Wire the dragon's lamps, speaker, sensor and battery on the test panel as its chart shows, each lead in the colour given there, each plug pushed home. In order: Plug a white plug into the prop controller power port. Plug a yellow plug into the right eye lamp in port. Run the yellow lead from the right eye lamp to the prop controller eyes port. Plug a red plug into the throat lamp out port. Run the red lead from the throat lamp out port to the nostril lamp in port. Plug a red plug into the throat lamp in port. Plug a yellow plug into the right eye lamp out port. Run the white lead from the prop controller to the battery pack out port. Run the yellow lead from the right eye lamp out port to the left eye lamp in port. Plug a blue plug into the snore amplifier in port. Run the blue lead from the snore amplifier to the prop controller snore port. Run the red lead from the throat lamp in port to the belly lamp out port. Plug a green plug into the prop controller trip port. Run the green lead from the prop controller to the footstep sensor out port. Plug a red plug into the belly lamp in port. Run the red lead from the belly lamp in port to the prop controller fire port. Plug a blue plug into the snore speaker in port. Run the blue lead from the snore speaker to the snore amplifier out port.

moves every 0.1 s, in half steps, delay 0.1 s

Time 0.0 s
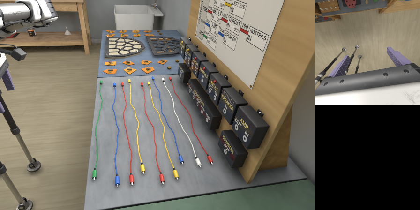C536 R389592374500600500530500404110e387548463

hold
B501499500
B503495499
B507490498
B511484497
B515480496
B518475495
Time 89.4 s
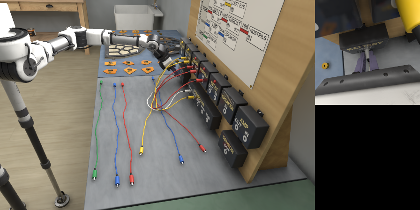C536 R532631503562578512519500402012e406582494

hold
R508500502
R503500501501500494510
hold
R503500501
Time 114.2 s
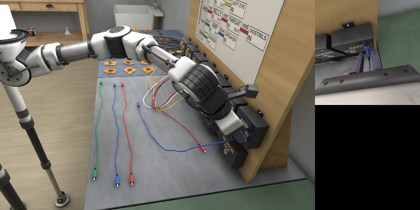C536 R559598352563577513521500402022e470559418

R427474549500470500500
R422490569501464502500
R423502578501462502500e480480552
R426514583500460500500e480484552
R427520584500460500500e480492555
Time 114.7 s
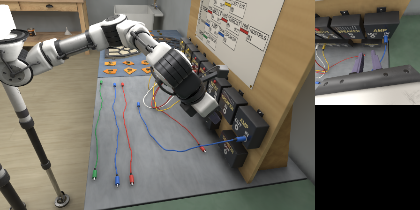C536 R541593365558576528544500410022e466552429

R428524586499462503500e479494553
R431526587499462503500
R432528588501462502500
R433530586501460502500
R434532587501460502500e475502551
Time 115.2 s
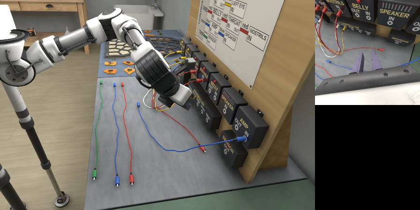C536 R523599387546577545571499430022e460551443

R436534586501462502500e464476545
R437534588500462500500e461476547
R436536586500462500500e465496550
R436538586499462503500e467512553
R438540587499462503500e463510551
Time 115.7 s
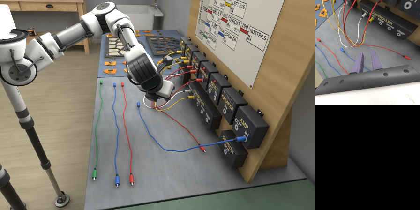C536 R507607409528576558590499457022e452549456

R440540586500462500500e456486543
R439542584500462500500e456484539
R441544583500462500500e458500542
R444548581499462503500e460518546
R449548574501466502500e465524543
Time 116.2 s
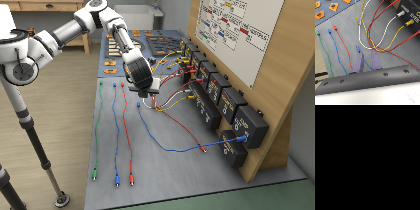C536 R491618431507577564599499489022e441549468

R456546562500470500500e470524535
R470538542500478500500e481520523
R484528524500486500500
R495514510500494500500
hold
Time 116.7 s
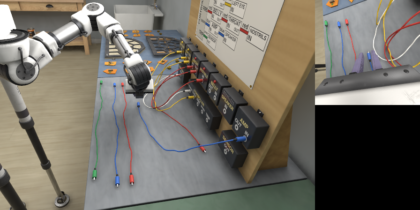C536 R482628444492577564599500512022e435554475

hold
hold
R499518498
R499536498
R499554498
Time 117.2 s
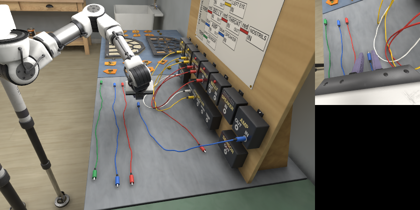C536 R481631445491577564599500513022e435555476

R501558497e517530497
R499548498
R500528500
R500512500
R500504500
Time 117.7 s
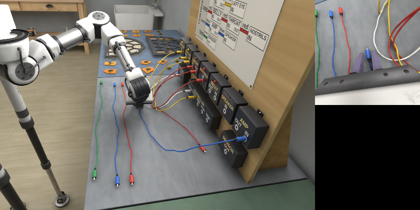C536 R481642444492577564599500513022e438562475

hold
R500500500500500500478
hold
hold
hold
hold
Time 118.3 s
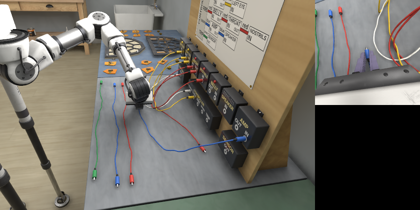C536 R481642444492577564599500513012e438562475

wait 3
R500488500500502500500
R497474499500504500500
R491448496500512500500
R488428491500522500500e470446504
R486410485500532500500e460432503
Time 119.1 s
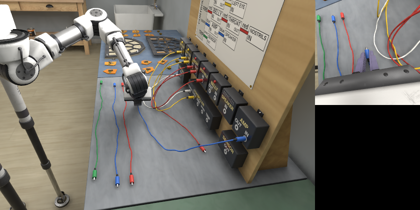C536 R480635444496577564600500507012e436559476

R488406477501538502500e460432499
R501410464501540502500e469442495
R517420455500540500500e484454486
R536436443500540500500
R552456435500542500500
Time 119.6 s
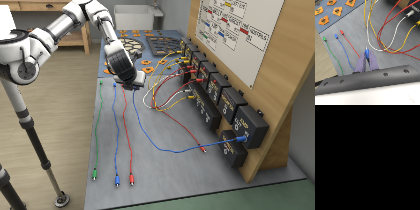C536 R481613435517577562596500473012e428544475

R567478433500542500500
R575496435500542500500e542504469
R580512439502540499500e545516475
R583522444501540497500e548548487
R585534451499542498500e542560496
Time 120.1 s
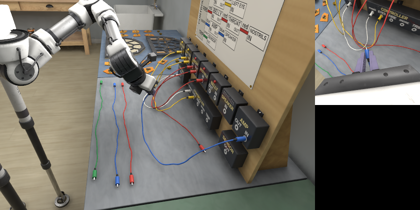C536 R496609420536577553583501444012e437543468

R584540458500542500500e534550494
R584544465500542500500e524536493
R587546473499542498500e518536496
R588550486499542498500e510538505
R586552499500542500500e505540511
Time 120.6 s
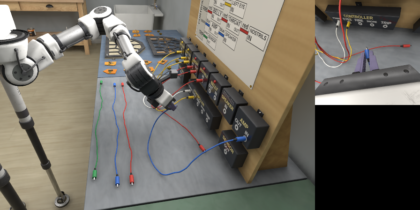C536 R520620409554577535554500416012e445555466

R578550520500540500500e490540525
R569544540499538498500e478534532
R555532551499534498500e470522535
R540520550499526498500
R527512537500516500500
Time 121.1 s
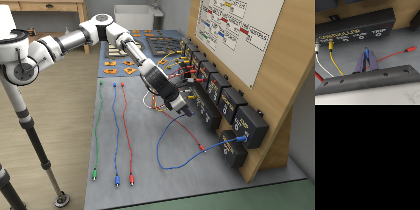C536 R538630416562576516524500403012e443563471

R520506521
R511502507
R504500502
hold
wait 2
R504500500
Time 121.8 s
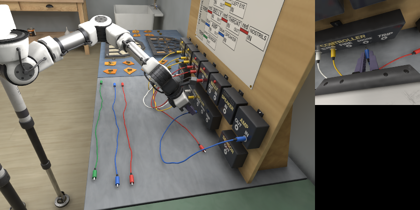C536 R541632420563577513519500402012e441565474

R510500501
R517502501
R521500504
R521500504
R521500504
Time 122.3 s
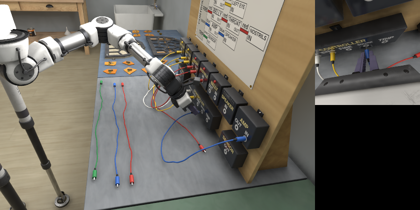C536 R545632420563577513520500402012e443566472

R522500505
R522500505e507500493
R522500505e506498494
R522500505e506500494
hold
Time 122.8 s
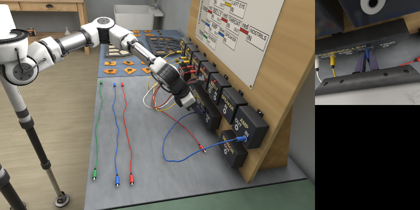C536 R548632421562578513520500402012e444566471

hold
hold
R509500504
R504502502500500496510
R503500501
hold
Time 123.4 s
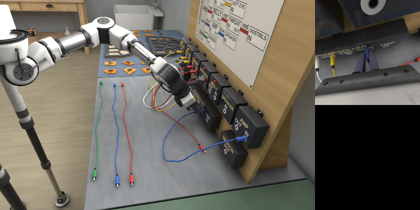C536 R548632421562578512519500402012e444566471

hold
hold
hold
R497500499
R490498499
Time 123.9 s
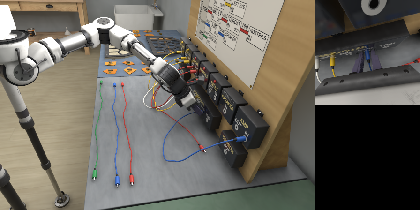C536 R548632421563577512519500402022e444566471

R480492498
R465482493500504500500
R455474488500508500500e473472517
R455466483500516500500
R462458481500524500500
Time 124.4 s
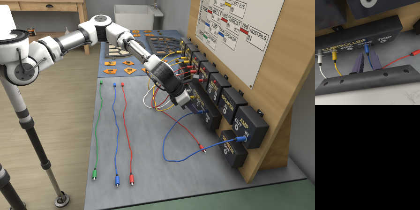C536 R543629420563577511518500402022e440563474

R472454473500532500500
R478454464500536500500e471472513
R485458456500538500500
R490464450500538500503
R496472444500538500500
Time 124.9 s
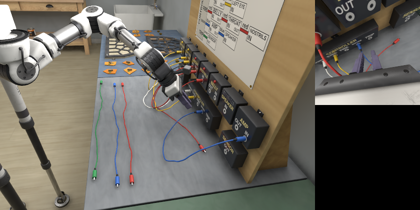C536 R534617412564576494490500401022e433556478

R501476441500538500500e510500494
R505484439498538501500e517504490
R509490438500538500500e524510485
R512500439500538500500
R515506439500538500500
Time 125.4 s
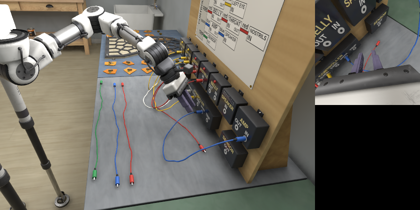C536 R534612397558577473457500410025e436557476

R518518445500538500500
R520528448500538500500
R522538456500538500500e538554477
R523546465500538500500e535558476
R521552478500536500500e530562477
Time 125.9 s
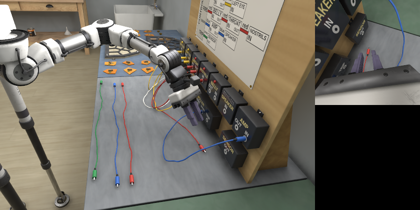C536 R539617383546577455430500429025e445569470

R517554485500534500500
R515542493500528500500
R510528496500518500500
R504514500500508500500
hold
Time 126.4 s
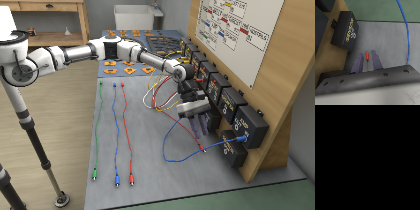C536 R543628379532577444413499450025e451583465

hold
hold
R504518502
R508536502
R512554500500502500500e507526489
R512558500e505526490
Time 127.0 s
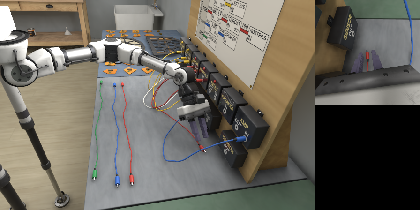C536 R544631379531577444413500451025e452585465

R507548500
R503532501
R501512502
hold
hold
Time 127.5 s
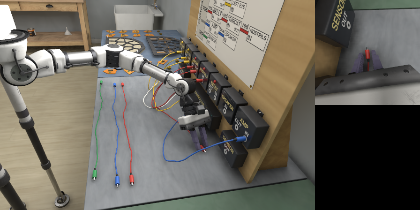C536 R546642379531577444413500452025e453590463

R500500500500500500475
hold
hold
hold
hold
hold
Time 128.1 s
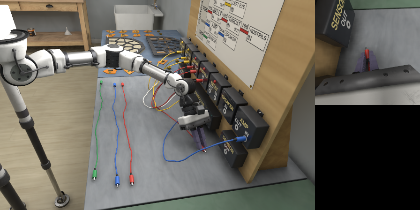C536 R546642379531577444413500452011e453591463

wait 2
R496492498
R492480498500498500500
R485462498500490500500
R480448498500482500500e486450520
R477434497500474500500e482430525
R477428497500468500500e483416518
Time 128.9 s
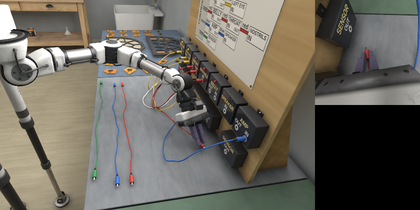C536 R543636379535577446416500446011e451585466

R477428500500464500500
R477426505500462500500
R477424509500462500500
R477428512500462500500
R480428517498462501500e476424499
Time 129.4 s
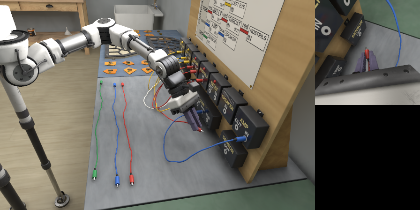C536 R537617380550577460437500423011e446564469

R480432524498462501500e478446502
R481436535500462500500e479470508
R486446546500462500500e482494513
R492458556500462500500e483502515
R496472566500462500500e482496513
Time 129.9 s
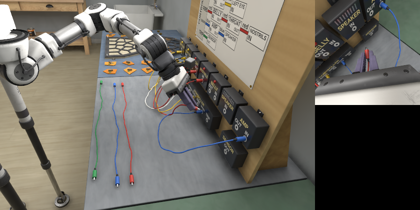C536 R532600387561576478466500406011e440553471

R503486571500460500500
R512500573500460500500
R519516570500462500500
R526522566500464500500e504496495
R532524553501468502500e513496487
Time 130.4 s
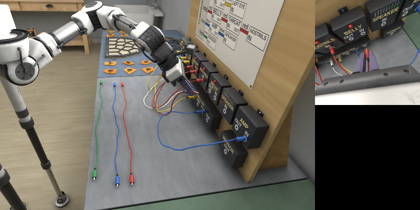C536 R534598405564576500500500400011e436552473

R537518538500474500500
R532512522500484500500
R522506512
R512500504
hold
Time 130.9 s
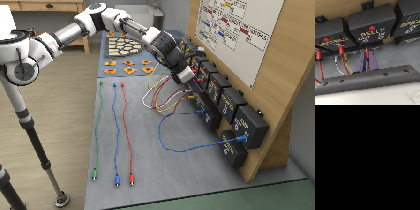C536 R542602414563577512519500402011e440553470

hold
hold
hold
R503500498
R509500499
R514500501
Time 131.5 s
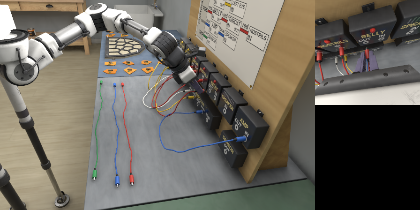C536 R543602414563577512519500402011e441553470

R520500502
R523500503502498499500
R521500504
R519500505
R522500505e507500493
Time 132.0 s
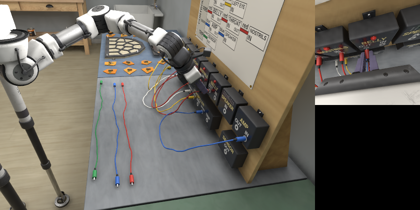C536 R547602414563577513520500402011e443554468

R522500505e506498494
R522502505
hold
hold
R508500502
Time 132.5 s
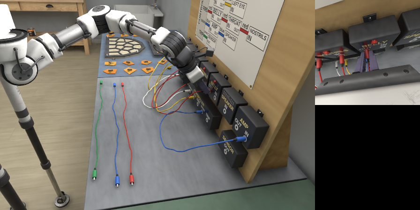C536 R549602415562578513519501402011e445554467

R503500501500500496511
hold
R503500501
hold
R498500501500500500500
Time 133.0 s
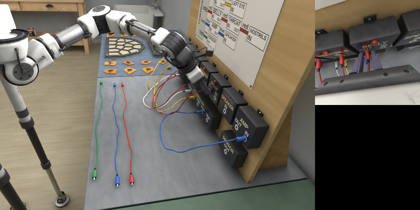C536 R549602415563577513519500402022e444554467

R493492500
R489482497500502500500
R480464494500506500500
R468448489500512500500e477490516
R454434482500524500500e468502529
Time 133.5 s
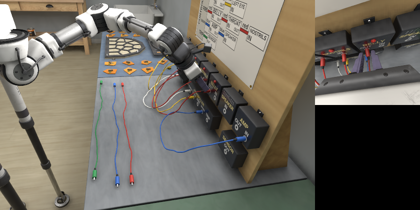C536 R546597414563577511517500401022e443553468

R441434473500532500500
R430446463500536500500
R423462451500538500500
R419482444500540500500e465504526
R417496441500540500503e468508524
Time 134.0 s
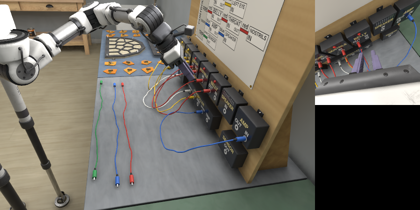C536 R529583405564576492488500401022e433552476

R417510441500540500500e472518524
R417518438498540501500e480528521
R419528440499540503500e485532518
R420530439499540503500e492534514
R423536439500540500500e496536512
